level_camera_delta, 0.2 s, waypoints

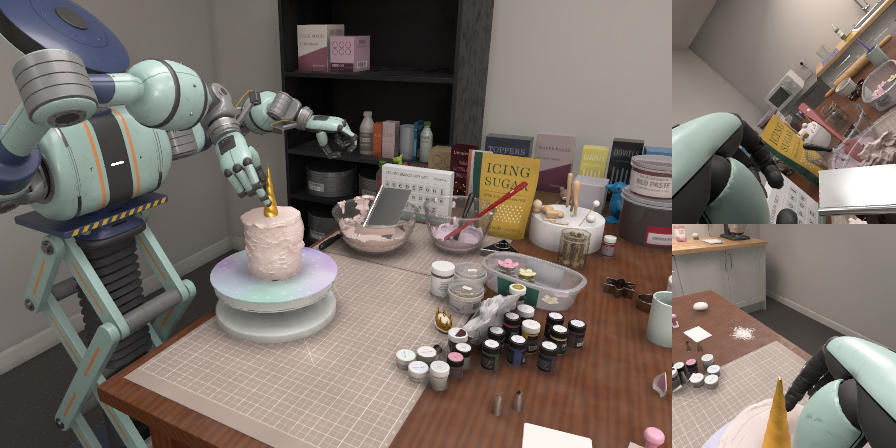R -135 304 935, 50 86 1, 4 -1 -100, 28, tips 15 17 124, 15 76 125, 7 44 74, -10 40 66. L 24 334 1373, 49 87 5, -83 45 33, 11, tips 18 -29 106, 18 -65 108, 6 -44 74, -10 -40 66. Camera 553, 0 36 93, 100 1 0

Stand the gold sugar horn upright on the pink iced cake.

R500500500500500500501t500500500i500500500m500500499r500500500 L500501500t500501500i500500500m500500499r500499499
